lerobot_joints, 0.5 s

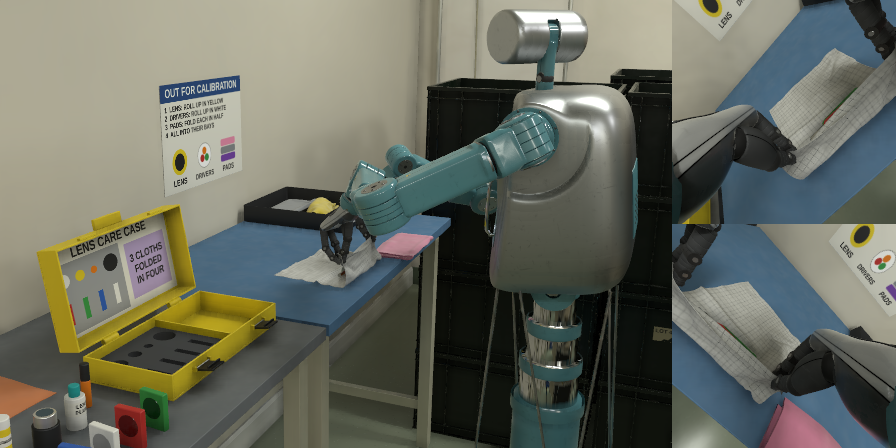R joints 41 15 -41 103 17 -96 39, 502 -95 890, -15 -1 -99, 99 7 -15, 0, tips 15 40 125, 21 50 126, 3 47 125. L joints 68 32 -77 103 40 -80 65, 503 106 890, -15 1 -99, -99 8 15, 0, tips 15 -42 125, 22 -49 125, 3 -46 125. Torso joints 325. Base. Camera -197 1781 1462, 38 -89 -26, -92 -39 1
{"right_j1.pos": 40.9, "right_j2.pos": 15.0, "right_j3.pos": -40.8, "right_j4.pos": 102.6, "right_j5.pos": 16.8, "right_j6.pos": -95.5, "right_j7.pos": 39.5, "right_grip.pos": 0, "right_thumb_x.pos": 14.8, "right_thumb_y.pos": 39.7, "right_thumb_z.pos": 125.3, "right_index_x.pos": 21.4, "right_index_y.pos": 50.0, "right_index_z.pos": 125.6, "right_middle_x.pos": 2.9, "right_middle_y.pos": 47.0, "right_middle_z.pos": 125.2, "left_j1.pos": 67.6, "left_j2.pos": 31.8, "left_j3.pos": -77.3, "left_j4.pos": 103.1, "left_j5.pos": 39.8, "left_j6.pos": -79.7, "left_j7.pos": 65.1, "left_grip.pos": 0, "left_thumb_x.pos": 14.6, "left_thumb_y.pos": -41.9, "left_thumb_z.pos": 124.7, "left_index_x.pos": 22.4, "left_index_y.pos": -49.4, "left_index_z.pos": 125.4, "left_middle_x.pos": 2.8, "left_middle_y.pos": -46.1, "left_middle_z.pos": 124.8, "t1.pos": 325.0, "forward.pos": 0.0, "left.pos": 0.0, "turn_left.pos": 0.0}

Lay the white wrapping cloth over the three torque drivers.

{"right_j1.pos": 50.3, "right_j2.pos": 12.4, "right_j3.pos": -42.2, "right_j4.pos": 87.8, "right_j5.pos": 28.4, "right_j6.pos": -99.8, "right_j7.pos": 37.8, "right_grip.pos": 1, "right_thumb_x.pos": 19.2, "right_thumb_y.pos": 71.8, "right_thumb_z.pos": 110.6, "right_index_x.pos": 18.5, "right_index_y.pos": 28.6, "right_index_z.pos": 115.8, "right_middle_x.pos": 5.0, "right_middle_y.pos": 38.2, "right_middle_z.pos": 120.2, "left_j1.pos": 71.0, "left_j2.pos": 26.1, "left_j3.pos": -75.2, "left_j4.pos": 88.5, "left_j5.pos": 53.7, "left_j6.pos": -82.8, "left_j7.pos": 55.1, "left_grip.pos": 0, "left_thumb_x.pos": 18.1, "left_thumb_y.pos": -70.7, "left_thumb_z.pos": 111.2, "left_index_x.pos": 18.3, "left_index_y.pos": -29.5, "left_index_z.pos": 115.4, "left_middle_x.pos": 5.1, "left_middle_y.pos": -37.8, "left_middle_z.pos": 120.1, "t1.pos": 324.2, "forward.pos": 0.1, "left.pos": -0.1, "turn_left.pos": 0.0}
